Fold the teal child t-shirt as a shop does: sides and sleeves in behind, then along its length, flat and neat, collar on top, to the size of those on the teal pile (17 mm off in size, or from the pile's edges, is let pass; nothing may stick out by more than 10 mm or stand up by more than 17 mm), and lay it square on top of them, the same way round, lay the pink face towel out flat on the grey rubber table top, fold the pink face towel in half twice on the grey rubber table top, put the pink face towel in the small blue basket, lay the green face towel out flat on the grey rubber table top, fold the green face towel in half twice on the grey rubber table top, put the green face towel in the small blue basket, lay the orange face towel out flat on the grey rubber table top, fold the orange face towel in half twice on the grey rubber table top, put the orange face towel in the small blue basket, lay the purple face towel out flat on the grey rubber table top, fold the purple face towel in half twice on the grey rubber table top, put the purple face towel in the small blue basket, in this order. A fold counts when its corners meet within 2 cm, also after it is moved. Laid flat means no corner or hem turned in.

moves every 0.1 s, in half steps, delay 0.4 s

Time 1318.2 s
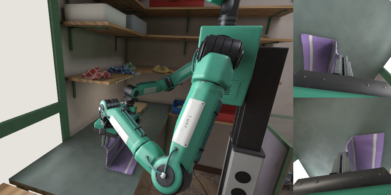C517 R474616486477597496594521475004e550561557 L459615425481597515404479520002e528588350

R497504502507504532500 L498504501506496534500
R498506504509504534500 L500506500507496532500
R501506504510504533500 L502506499507498532500
R504508502509504531500 L506508498506498534500
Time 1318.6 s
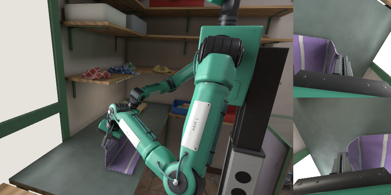C517 R473616486457590501587542474004e554563558 L458615425461590519411458517002e537589346

R508512501507504532500 L510514497506496534500
R516518501509504534500 L518518496507496532500
R523522500509504534500 L522522496507496532500
R526526498509502531500e537528489 L528526493507496532500
